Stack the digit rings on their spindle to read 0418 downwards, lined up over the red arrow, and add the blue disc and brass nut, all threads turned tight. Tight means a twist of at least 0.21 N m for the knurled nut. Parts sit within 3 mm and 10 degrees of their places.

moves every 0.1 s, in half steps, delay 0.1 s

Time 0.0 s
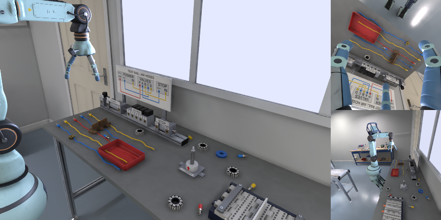C524 R411561492500600501423499563142t500418647i571541647m429541647e357503423

hold
B500499500
B501496500
B503492500
B504488500
B505484500
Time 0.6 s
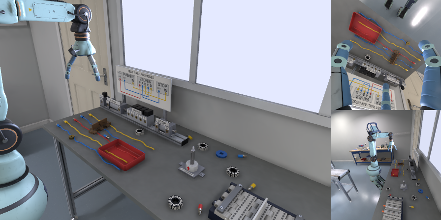C524 R412561491500600501423500563142t500418647i571541647m429541647e358503422

B507480500
B508476500
B509473500
B509470500
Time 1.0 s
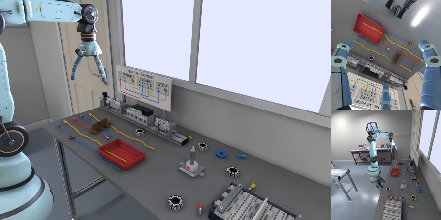C524 R420561488500600501423499563142t500418647i571541647m429541647e367503419

B510469500
B511466500
B512465500
B512463500
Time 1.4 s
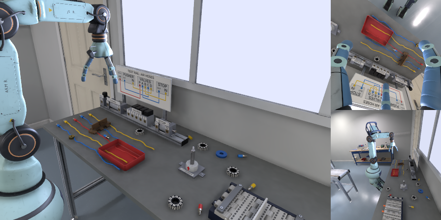C524 R434561482500600501423499563142t500418647i571541647m429541647e380503414

B512462500
B512461500
B512462500
B513463500
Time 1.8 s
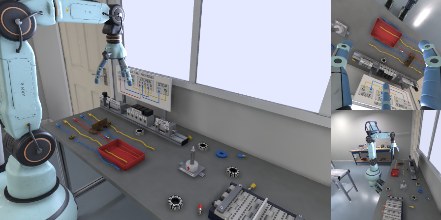C524 R450561476500600501423499563142t500418647i571541647m429541647e396503407

B512464500
B512464500
B511466500
B510468500
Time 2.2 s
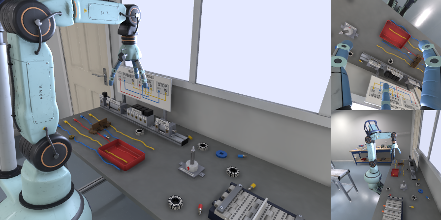C524 R465561470500600501423499563142t500418647i571541647m429541647e412503401

B509471500
B509474500
B508477500
B507480500
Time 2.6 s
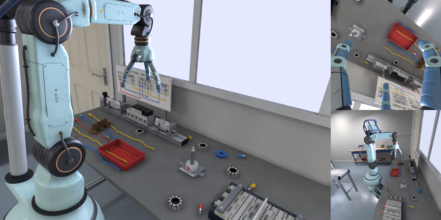C524 R478561465500600501423499563142t500418647i571541647m429541647e424503396

B505484500
B504488500
B502491500
hold
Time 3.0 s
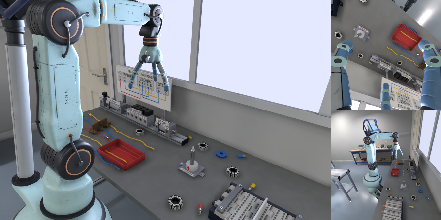C524 R486561462500600501423499563142t500418647i571541647m429541647e431503393

hold
hold
hold
hold
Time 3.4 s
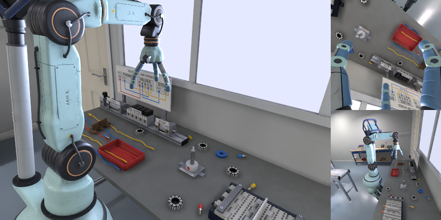C524 R486561462500600501423499563142t500418647i571541647m429541647e432503393

hold
hold
R499502503t500501500i499500500m501500500
R496512515500498500500t500512500i490494500m510494500
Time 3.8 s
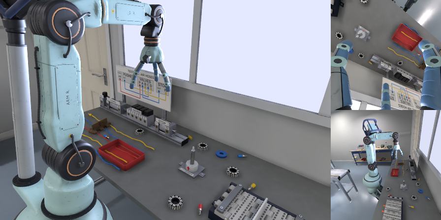C524 R486561462500600501423499563142t500418647i571541647m429541647e432503393

R491524531499494498500
R482542555499488498500t500510499i491495499m509495499
R478558578500482500500t500507499i491495499m509495499
R473568591501478502500t500506500i490495500m510495500
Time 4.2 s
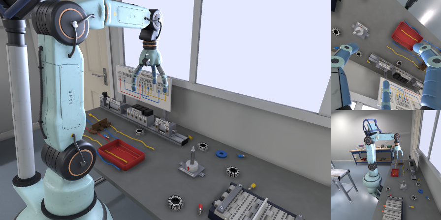C524 R484566468501600500420500560123t500430647i560535647m440535647e435503396

R469574597501478502500t500505500i490494500m510494500
R469576600500478500500t500506500i489494500m511494500
R470574599502476499500t500507500i490494500m510494500
R470576599503476501500t500508500i490494500m510494500
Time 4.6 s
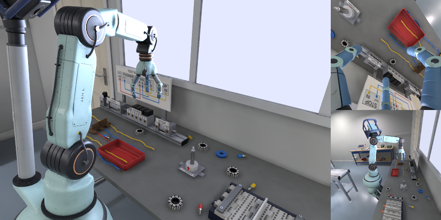C524 R477582489500600499411501546099t500438646i548528647m452528647e442506410

R470574599503478501500t500509500i496497500m504497500
R469576602503476501500t500509500i496497500m504497500
R469578600503476501500t500509500i496498500m504498500
R471582596503476501500t500501500i498499500m502499500
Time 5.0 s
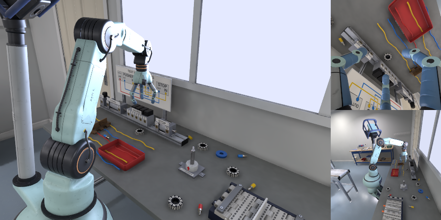C524 R470598510500600499404500529079t500449646i540523647m460523647e446514429

R474586588502478499500t500506499i490494498m510494498
R480600572502480499500t500505500i499499500m501499500
R484612554503484501500
R492614533503488501500
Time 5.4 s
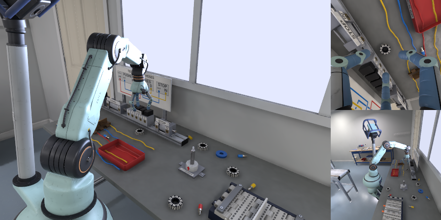C524 R464617528500600499401500513064t500456646i533519646m467519646e447527448

R496608515
R499584503
R502556499
R502526499502498499500
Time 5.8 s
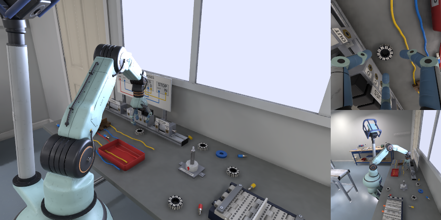C524 R462640533500600499400500508068t500458646i536521647m464521647e448537457

hold
hold
hold
R498504505
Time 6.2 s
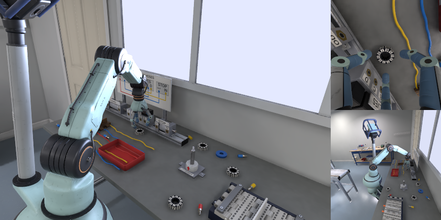C524 R463643533500600500400500507068t500458646i536521647m464521647e449538458

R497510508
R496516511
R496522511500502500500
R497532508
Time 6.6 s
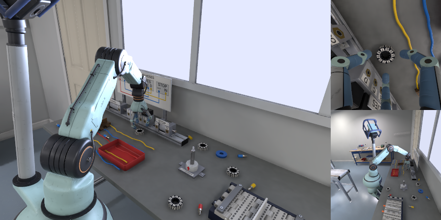C524 R462645534500600500400500507068t500458646i536521647m464521647e449539459

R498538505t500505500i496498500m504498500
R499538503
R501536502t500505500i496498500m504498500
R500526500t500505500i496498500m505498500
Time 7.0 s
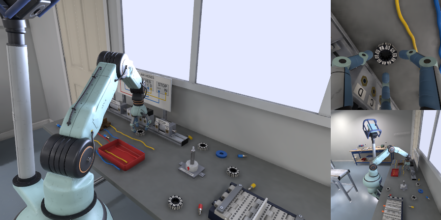C524 R462652536500600500400500508062t500461647i534519647m466519647e449544462

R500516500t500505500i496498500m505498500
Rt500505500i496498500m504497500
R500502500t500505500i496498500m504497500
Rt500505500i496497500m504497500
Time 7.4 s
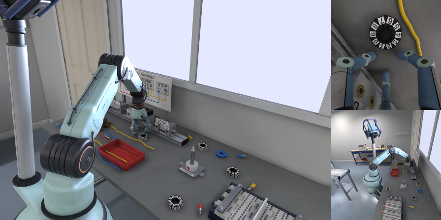C524 R462657536500600500400500508051t500467646i529517647m471517647e449546464

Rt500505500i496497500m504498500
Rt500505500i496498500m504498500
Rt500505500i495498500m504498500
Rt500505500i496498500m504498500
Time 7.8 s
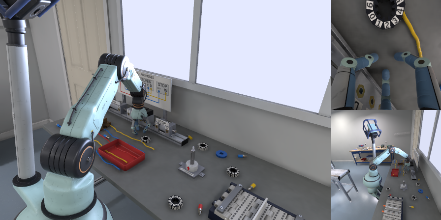C524 R462657536500600500400500508039t500474646i525514647m476514647e449546464

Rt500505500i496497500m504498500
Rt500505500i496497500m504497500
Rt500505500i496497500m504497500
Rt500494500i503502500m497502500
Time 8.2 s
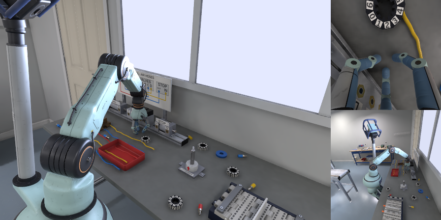C524 R462657536500600500400500508028t500480646i520511647m480511647e449546464

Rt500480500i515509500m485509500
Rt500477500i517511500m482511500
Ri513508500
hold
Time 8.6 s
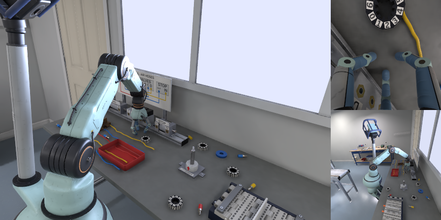C524 R462657536500600500400500508054t500465647i530517647m470517647e449546464

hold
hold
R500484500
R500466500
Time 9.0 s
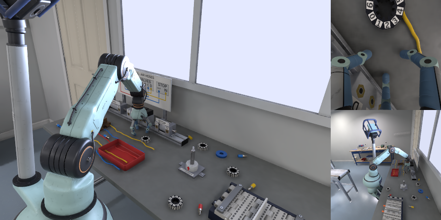C524 R462657536500600500400500508068t500458647i536521647m464521647e449546464

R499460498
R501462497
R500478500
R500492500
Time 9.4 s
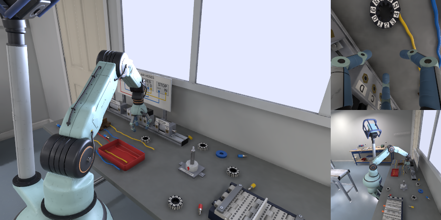C524 R462649535500600500400500508068t500458647i536521647m463521647e449542461

R500500500
hold
R501500497
R504492489
R511484477501502502500
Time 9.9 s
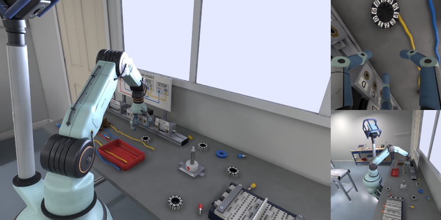C524 R462648535500600500400500508068t500458647i536521647m463521647e449541461

R520484455501514502500
R530492434500528500500
R535498425500534500500
R533504431500532500500
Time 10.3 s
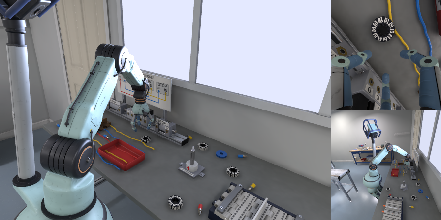C524 R466645526500600501402499519068t500458647i536521647m463521647e451534454

R526512448500520500500
R516518468
R506512486
hold
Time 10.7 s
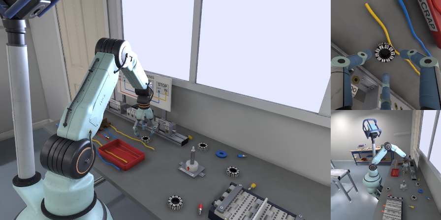C524 R472647515499600501406499534068t500458647i536521647m463521647e453530449

R500500500
hold
R501502502
R501508502
R501514502497500499500
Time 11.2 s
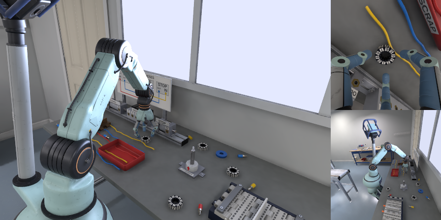C524 R472648514500600501406499533068t500458647i536521647m463521647e453530449

R500522500
R500528500t500505500i495497500m504497500
R502528499
R502524499t500505500m505497500
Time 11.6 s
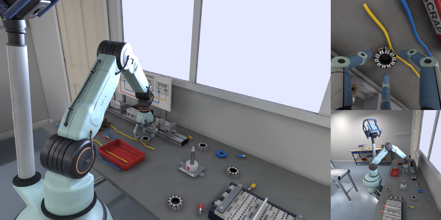C524 R472653514500600500406500534066t500459647i535521647m464521647e454532451

R500516500t500505500i495497500m505498500
R500510500t500505500i495497500m505497500
Rt500505500i495497500m505497500
R500502500t500505500i499500500m501500500
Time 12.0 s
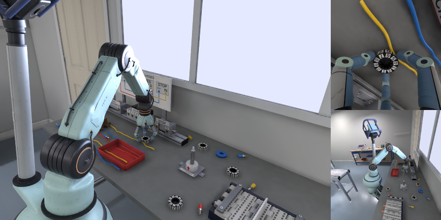C524 R472657514500600500406500534053t500466647i529517647m470518647e455534453

Rt500505498i492495497m508496497
Rt500511496i484490494m516491494
Rt500516494i477487490m523487490
Rm522488491
R500496500m521488491
R500482500
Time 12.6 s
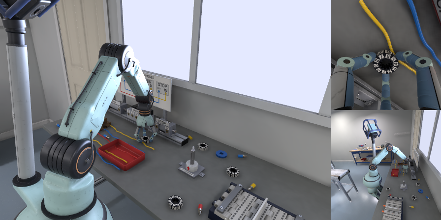C524 R472657514500600500406500534048t500468646i528516647m471516646e455534453

R500460500
R500430500
R501406497
R510390488500510500500
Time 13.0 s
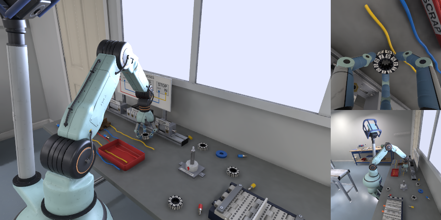C524 R472648514500600500406500534048t500468646i528516647m471516646e453530449

R522386476500522500500
R543404455500544500500
R562430432500562500500
R578462418498574501500
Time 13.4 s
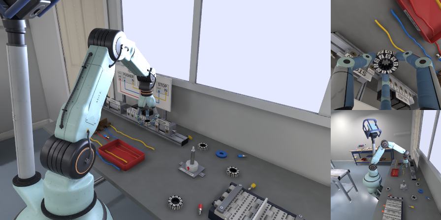C524 R477626509500600501413500549048t500468646i528516647m471516646e452520437

R584484412498580501500
R585496410500582500500i478489490m522490491
R582500409499580498500
R584500408497582499500
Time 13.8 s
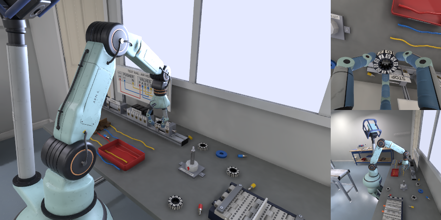C524 R495620491499600501455499589048t500468646i528516646m471516646e455515426

R585500410498580501500
R585500410499580498500
R583500411499580498500
R577500416499576498500
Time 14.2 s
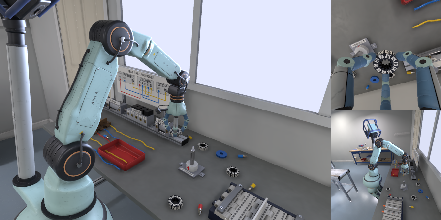C524 R514620471500600501514499599048t500469646i528516646m471516646e459514419

R571502426497570499500
R550512447497554499500
R526522472499532498500
R510516488499516498500
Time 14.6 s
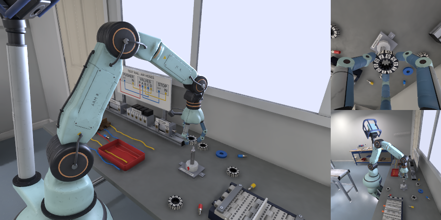C524 R529621456499600500561500579048t500469646i528516646m471516646e465515416

hold
R500500500
hold
R501502502
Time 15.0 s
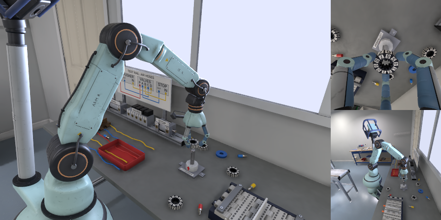C524 R530624454500600500566500575048t500469646i528516646m471516646e466515416

R503508501
R504516498
R504524498
R502528499i478490491
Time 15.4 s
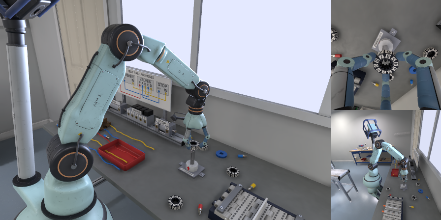C524 R531626454500600500566500575048t500469646i528516646m471516646e467516416

R500526500
R500522500
R500522500
R500526500
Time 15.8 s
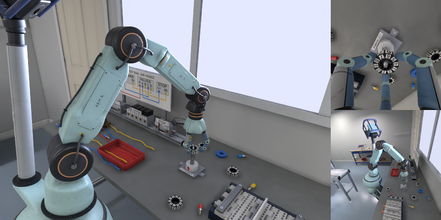C524 R531632454500600500566500575048t500469646i527516646m471516646e470518418

R500534500
R500540500
R500546500
R500548500
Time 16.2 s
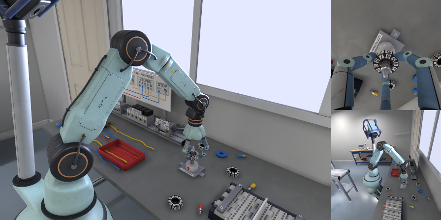C524 R531640454500600500566500575048t500469646i527516646m471516646e473520420

R498540501
R498526501
R500516500
R501510502t500512496i483492494m517493494
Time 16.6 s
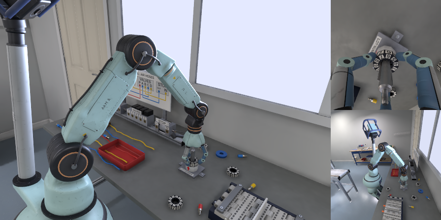C524 R531648454500600500566500575048t500469646i527516646m471516646e477524422

Rt500504499i494497499m506497499
R500502500t500499500i501501500m499501500
Rt500497500i503502500m498501500
R500502500t500495500i504502500m496502500
Rt500491500i508505500m493505500
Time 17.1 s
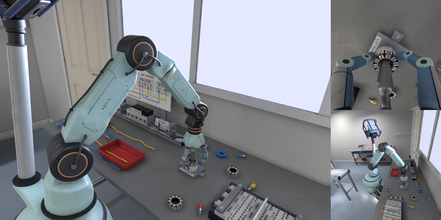C524 R531648454500600500566500575053t500466646i529517647m469517647e477524422

Ri506503500m495504500
Rt500496500m497502500
R500496500
R500480500
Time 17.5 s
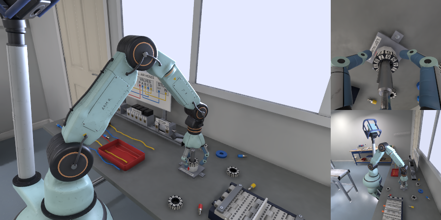C524 R531648454500600500566500575068t500458646i536521647m464521647e477524422

R500462500501502502500
R500440500500508500500
R500426500500516500500
R504420500500540500500
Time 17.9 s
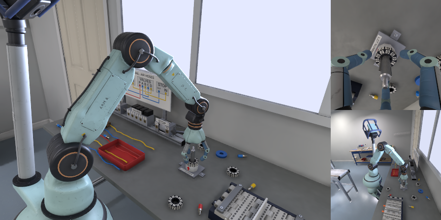C524 R531640454500600500568500573068t500458646i536521647m464521647e474521420

R514422497500564500500
R538438495500576500500
R559454493500582500500
R574478493500584500500
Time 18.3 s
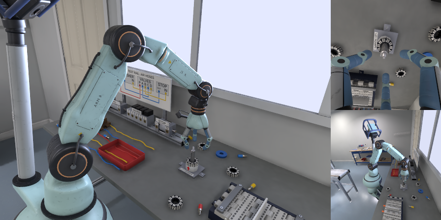C524 R535624454500600500592500539068t500458646i536521647m464521647e469517416

R578496491500582500500
R581504492500582500500
R582506491500580500500
R580510490499568498500
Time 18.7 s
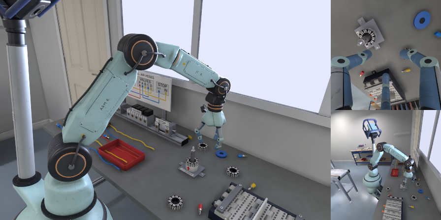C524 R552621452499600500597501477068t500458646i536521647m464521647e480524418

R580520490499554498500
R576542492499530498500
R570564493
R548586494
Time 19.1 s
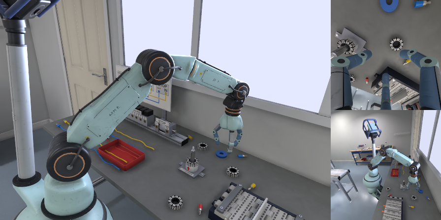C524 R569626450499600500581501441068t500458646i536521647m464521647e493536419

R525594497
R509578500
R501554502
R498526501502500499500
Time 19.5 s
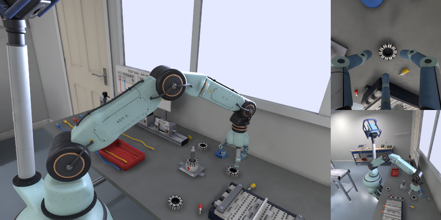C524 R576644450499600499581500441068t500458646i536521647m464521647e501548421

R500508500
hold
R500500500
R500500500
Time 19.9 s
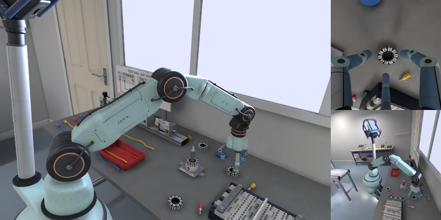C524 R576648450500600500580501441068t500458646i536521647m464521647e502549421

R502506499
R506516499
R506524499
R504530500t500504500i496498500m504498500
R502530499
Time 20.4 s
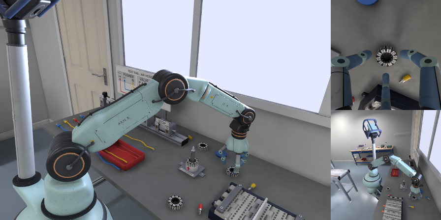C524 R577651450500600500581500441068t500458646i536521647m464521647e503551421

R502524499t500504500i495498500m505498500
R500518500t500504500i495497500m505497500
R500512500t500504500i495497500m505497500
Rt500504500i496497500m504497500
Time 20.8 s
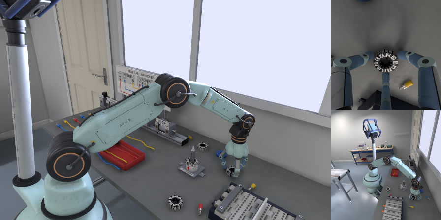C524 R577656450500600500581500441057t500463646i531518647m469518647e505554422

Rt500504500i499500500m500500499
Rt500504501m500501500
Rt500503499i494497498m506497498
Rt500508497i486491495m515491495
Rt500514494i479487491m522487491
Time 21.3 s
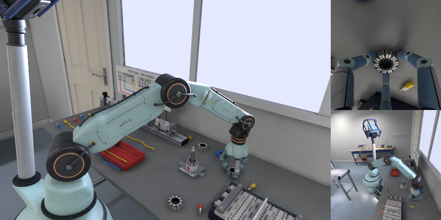C524 R577657450500600500581500441051t500468647i529517647m470517646e505554422

R500496500t500515494i478488490m522488491
R500480500499500498500i478489491
R500456500
R498424501
